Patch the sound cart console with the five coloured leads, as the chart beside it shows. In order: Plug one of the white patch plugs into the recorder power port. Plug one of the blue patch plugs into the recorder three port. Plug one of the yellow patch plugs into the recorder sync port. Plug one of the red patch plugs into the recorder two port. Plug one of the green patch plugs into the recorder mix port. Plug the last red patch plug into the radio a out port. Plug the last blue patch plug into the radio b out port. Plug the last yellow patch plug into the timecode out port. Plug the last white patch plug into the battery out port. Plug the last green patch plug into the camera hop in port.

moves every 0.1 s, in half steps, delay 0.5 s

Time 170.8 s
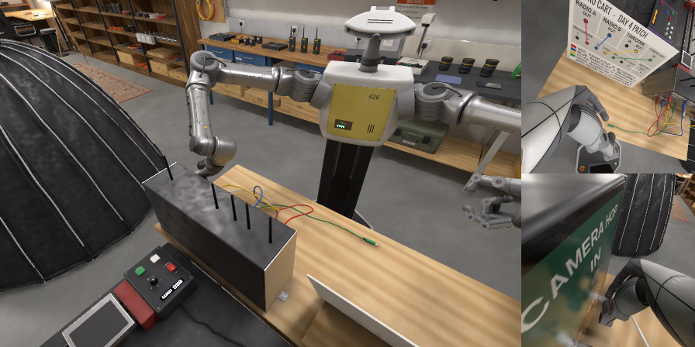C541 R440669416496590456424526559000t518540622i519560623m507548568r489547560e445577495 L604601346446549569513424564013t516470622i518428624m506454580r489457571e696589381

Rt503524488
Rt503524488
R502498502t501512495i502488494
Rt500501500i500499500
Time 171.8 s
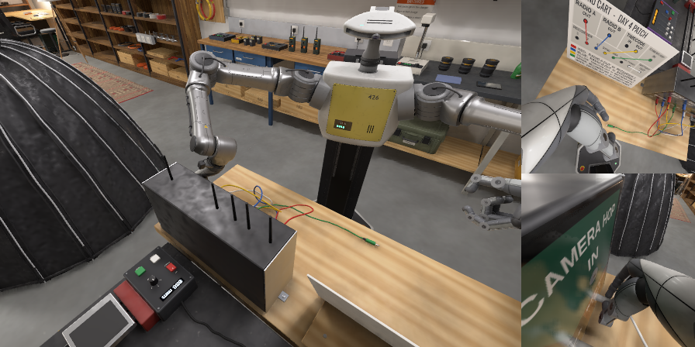C541 R440669416496590456424526559001t518538623i519562624m507548568r489547560e445577496 L604601346446549569513424564013t516470622i518428624m506454580r489457571e696589381

R505468518m500498508e503482516
R509452526500496502500m500499508r500499506
R518436535500490502500t500499500i500501500m499500506r500499506
R526424543500482502500r500499505
R536414542500478504500m500500502r500499504
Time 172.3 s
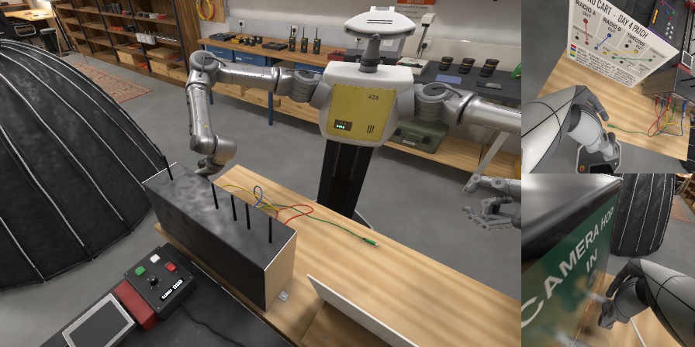C541 R440668417496590456424526559008t517533622i518567623m507548570r489546561e445576497 L604601346446549569513424564013t516470622i518428624m506454580r489457571e696589381

R546412534498474504500
R557416515498472504500m500500501
R566422497500470504500
R577434479500470506500
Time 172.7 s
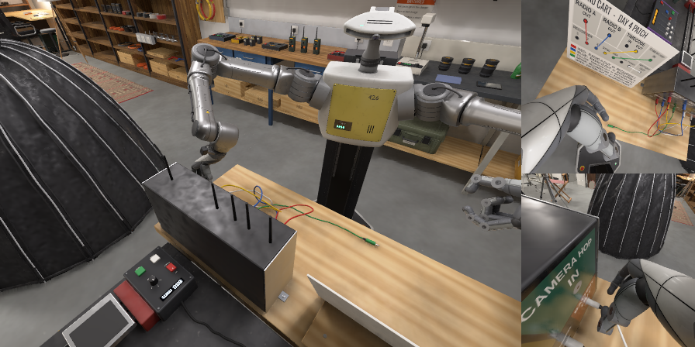C541 R443656423498589455420525554013t516530622i518572623m507547579r489544569e446571508 L604601346446549569513424564013t516470622i518428624m506454580r489457571e696589381

R588448468500470506500
R596466462498472504500e503474440
R602482461498472504500
R606492459498470504500
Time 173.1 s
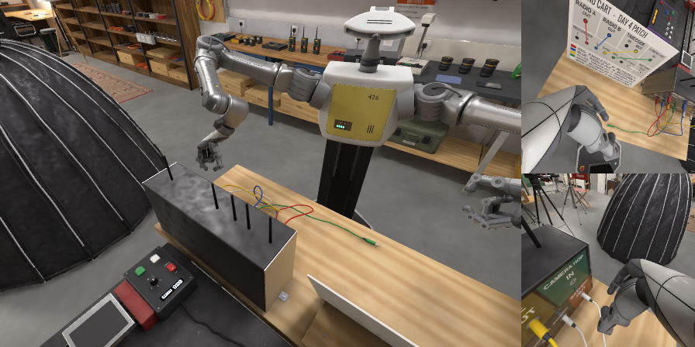C541 R454639427503589454410523537013t516530622i518572623m507547580r489544571e448568519 L604600347446549569513424564013t516470622i518428624m506454580r489457571e696589381

R606498459500470504500
R606498459498470504500e521480397
R608498459498470504500e527478395
R608498459498470504500e533480393
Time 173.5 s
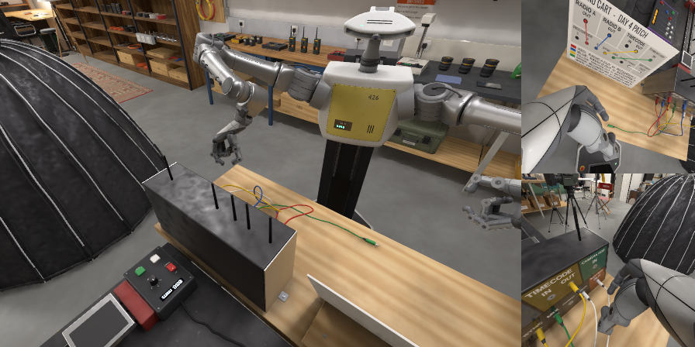C541 R473631420509589455403519518013t516530622i518572623m507547580r489544571e449563508 L604601346446549569513424564013t516470622i518428624m506454580r489457571e696589381

R608498459498470504500e539484394
R606498459498470504500e545486396
R606500459498470504500e551490400
R606498459498470504500e556492404
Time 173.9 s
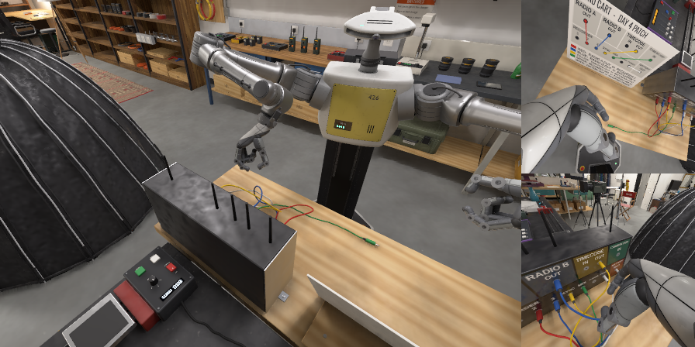C541 R496631411515589457401515497013t516530622i518572623m507547580r489544571e452559487 L604601346446549569513424564013t516470622i518428624m506454580r489457571e696589381

R606498459498470504500e562494409
R606498459498470504500e564496415
R606498459498470504500e566498421
R602504461498470504500e565504427
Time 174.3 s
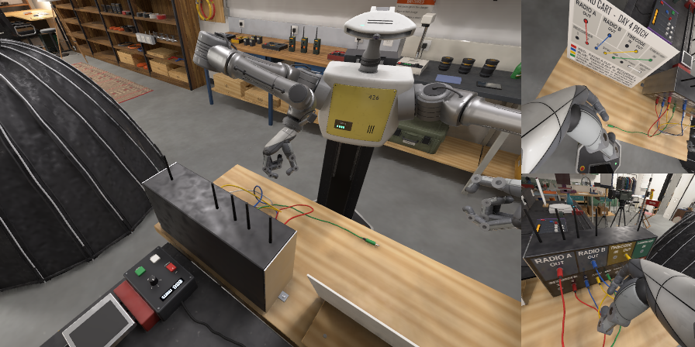C541 R518631402521589460404512476013t516530622i518572623m507547580r489544571e462555465 L604601346446549569513424564013t516470622i518428624m506454580r489457571e696589381

R596518464498470504500e563512433
R583538472498470504500
R571558475498470504500
R561574481496472502500
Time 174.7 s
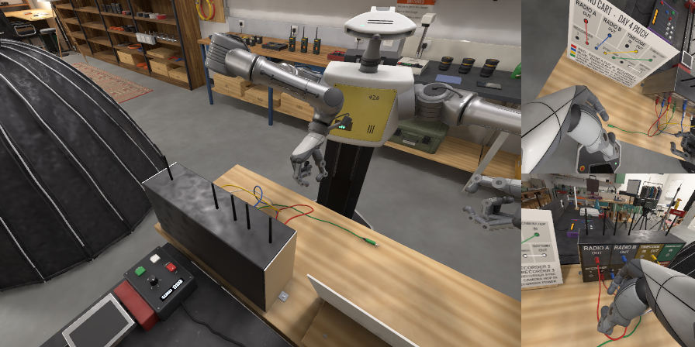C541 R540631393525590464410508457013t516530622i518572623m507547580r489544571e476553447 L604601346446549569513424564013t516470622i518428624m506454580r489457571e696589381

R553584484496472502500
R549586488498474502500
R545582488498476504500
R539574490498478504500
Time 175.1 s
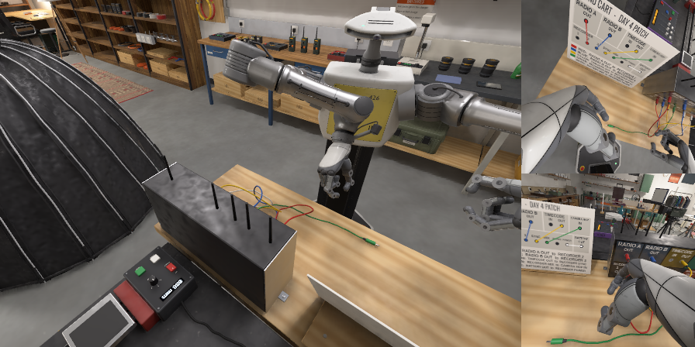C541 R559638386529591469421504439013t516530622i518572623m507547580r489544571e489557434 L604601346446549569513424564013t516470622i518428624m506454580r489457571e696589381

R532564491498482502500e527544473
R522548493498486500500
R514532497498490500500
R506516500
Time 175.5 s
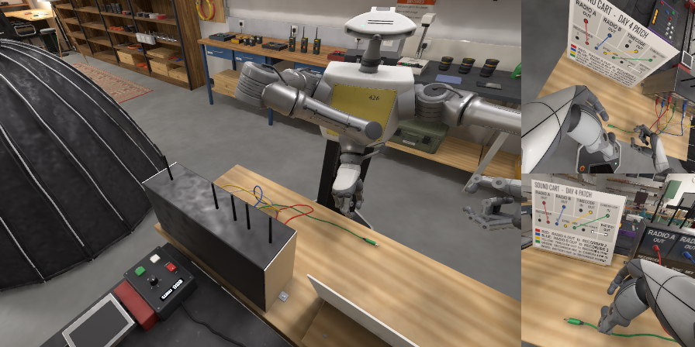C541 R570656383532591474434502425013t516530622i518572623m507547580r489544571e496569424 L604601346446549569513424564013t516470622i518428624m506454580r489457571e696589381

R502506502
hold
R498500502
hold
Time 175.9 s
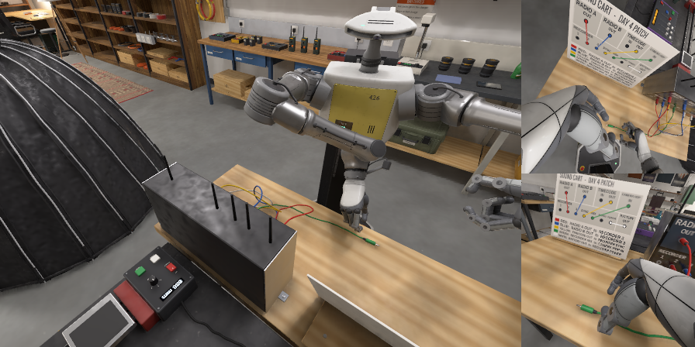C541 R576667381534591477443500418013t516530622i518572623m507547580r489544571e501576419 L604601346446549569513424564013t516470622i518428624m506454580r489457571e696589381

hold
hold
hold
hold
R498498504
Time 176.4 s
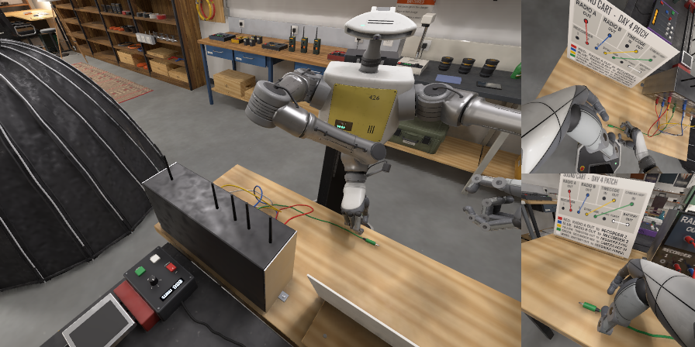C541 R576668381534591477443500418013t516530622i518572623m507547580r489544571e501577419 L604601346446549569513424564013t516470622i518428624m506454580r489457571e696589381

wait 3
R504506498
R510516492
R519530489500500502500
R523540485
R521542487
R514538491
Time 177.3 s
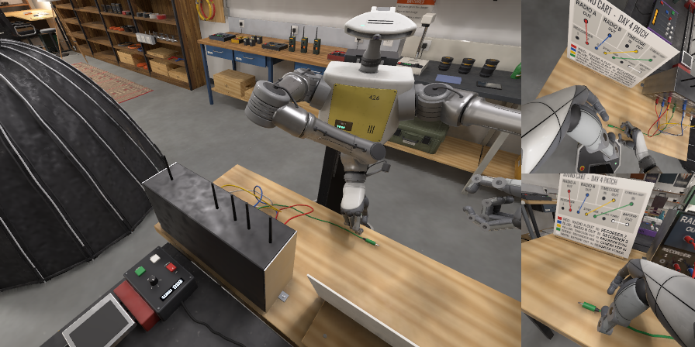C541 R576668381534591477443500418013t516530622i518572623m507547580r489544571e502578419 L604601346446549569513424564013t516470622i518428624m506454580r489457571e696589381

R506528498
R502518502
R498510502
R498506502
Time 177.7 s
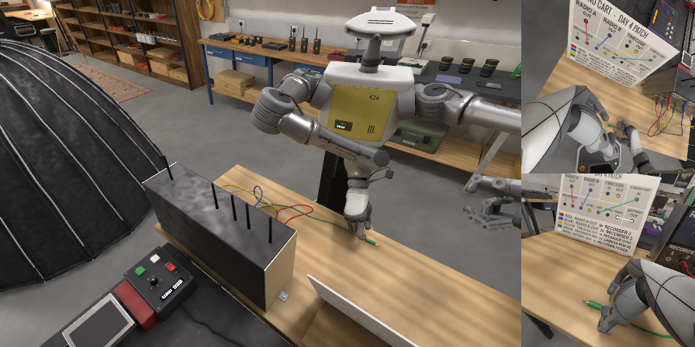C541 R580675378533592477443500418013t516530622i518572623m507547580r489544571e507584416 L604601346446549569513424564013t516470622i518428624m506454580r489457571e696589381

hold
hold
R500500504t500503500i500497500
R502498504t500504500i500496500
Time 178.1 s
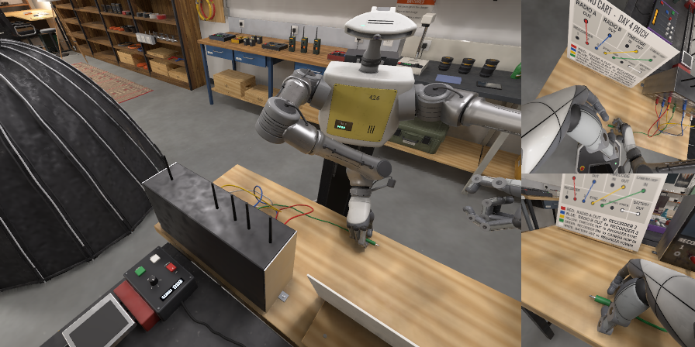C541 R582680377533592477443500418013t516530622i518572623m507547580r489544571e508588415 L604601346446549569513424564013t516470622i518428624m506454580r489457571e696589381

Ri500496500
Rt501504500i501496500
Rt501504500i501495500
Rt500504500
Rt501504500i500495500
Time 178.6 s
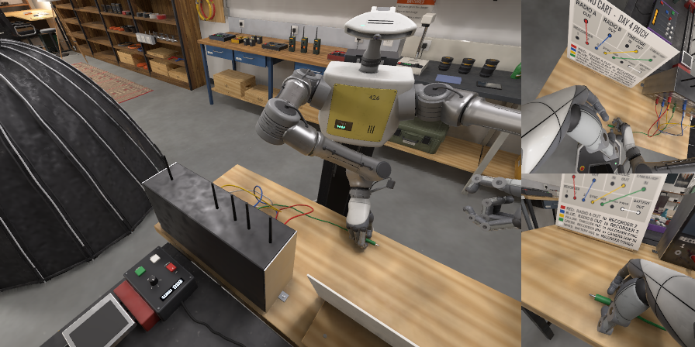C541 R582681377533592477443500418011t517531622i518570623m507547580r489544571e508588414 L604601346446549569513424564013t516470622i518428624m506454580r489457571e696589381

Rt501504500i500495500
Rt499500500i500499500
Rt500506498i501494497m500500499r500500498
R500490504t501512495i502488493m500500497r500500497
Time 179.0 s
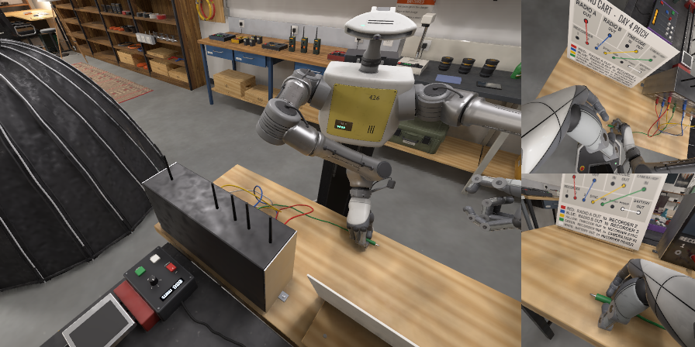C541 R582681377533592477443500418003t517536622i519565624m507547580r489544571e509588414 L604601346446549569513424564013t516470622i518428624m506454580r489457571e696589381

R498478504t502516493i503485491m500500496r500500497
R496458504498502500500t501515494i503486492m500500496r500500497
R492442506498504500500t501515494m500500497r500500497
R482426509500508498500t501515494i502486493m500500497r500500497
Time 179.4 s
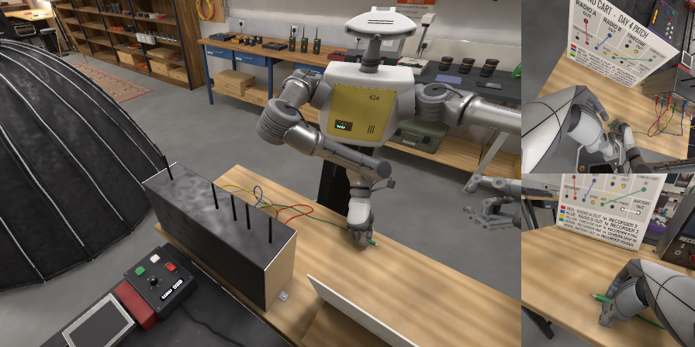C541 R582681377533592477443500418001t518538622i519563624m507547580r489544571e509588414 L604601346446549569513424564013t516470622i518428624m506454580r489457571e696589381

R467416515502514496500t501515494m500500497r500500497
R453410520502522496500t501515494m500500497r500501497
R443408525502526496500t501515494m500500497r500501497
R439408527502530494500t501515494m500500497r500501497e456436542
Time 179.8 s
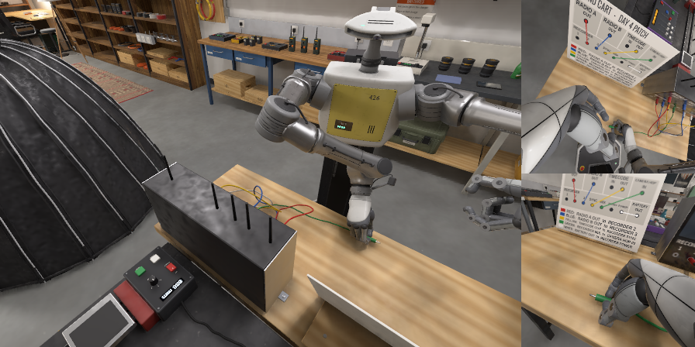C541 R581675377533591476442499419000t518540621i520561622m507547575r489544567e507583416 L604601346446548569513424564013t516470622i518428624m506454580r489457571e696589381

R437410527502530494500t501515494m500501498r500501498
R433412529502530496500t501515494m500501498
R431418531502530496500t501515494m500502499r500501499
R422434532502532496500t501515494
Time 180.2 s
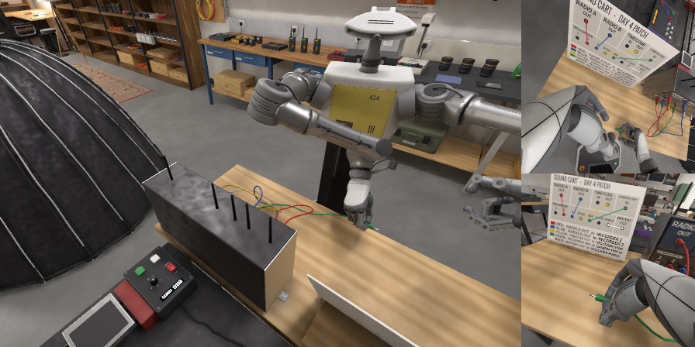C541 R574658380532591473433501426000t518540622i519561623m507547571r489545563e499571422 L604601346446548569513424564013t516470622i518428624m506454580r489457571e696589381

R414452536502532494500t501515494
R404472540502532494500t501515494
R396488543502532496500t501515494
R392498545502532496500t501515494e433502571
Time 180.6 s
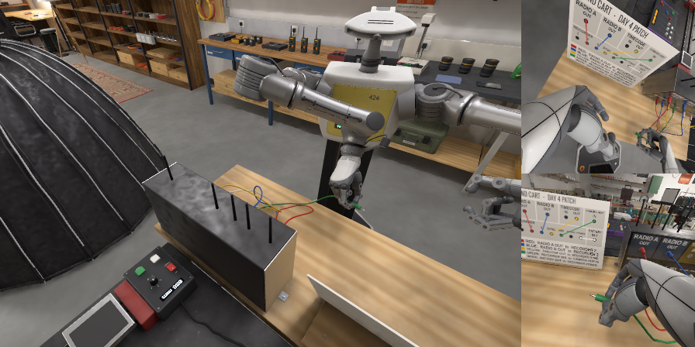C541 R561640385529590467419505442000t518540622i519561623m507548568r489546561e489559432 L604601346446548569513424564013t516470622i518428624m506454580r489457571e696589381

R392500545504532496500t501515494e432504577
R392500545504532494500t501515494e434508583
R392500545502532494500t501515494e438512587
R390500547502532496500t501515494e444514592
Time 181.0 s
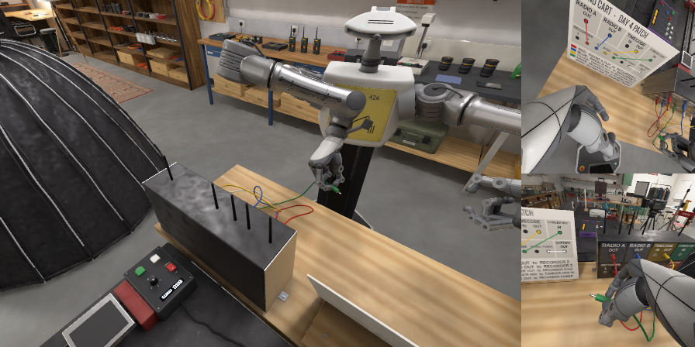C541 R543631392525589462408509461000t518540622i519561623m507549568r489546560e476555445 L604601346446548569513424564013t516470622i518428624m506454580r489457571e696589381

R392500547502532496500t501515494e450516594
R392500545502532496500t501515494e456516596
R394500545502532496500t501515494e462516596
R394500545502530496500t501515494e470518595
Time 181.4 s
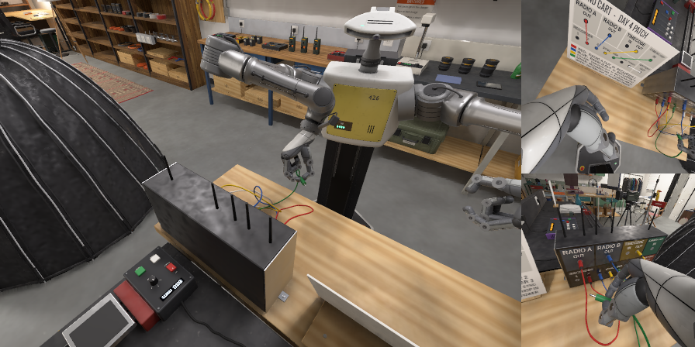C541 R521631401520589458403514482000t518540622i519561623m507549568r489546560e462556463 L604601346446548569513424564013t516470622i518428624m506454580r489457571e696589382

R394498543502532496500t501515494e474518593
R394498543502532496500t501515494e482518587
R396502543502532496500t501515494e488518580
R398510541502532496500t501515493e491518570
